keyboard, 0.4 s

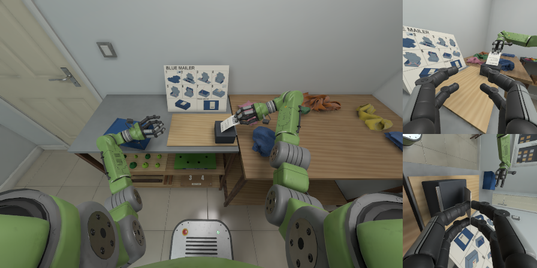R 193 518 502, -86 50 0, -50 -86 1, 0, tips 18 -3 146, 18 7 146, -18 5 146, -18 -5 145. L -219 528 479, 87 0 49, 49 -4 -87, 42, tips 19 29 146, 18 -29 147, -18 -29 147, -18 29 147. Base. Camera 1535, 0 79 61, 100 0 0

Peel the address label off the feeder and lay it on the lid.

R> a4 r39
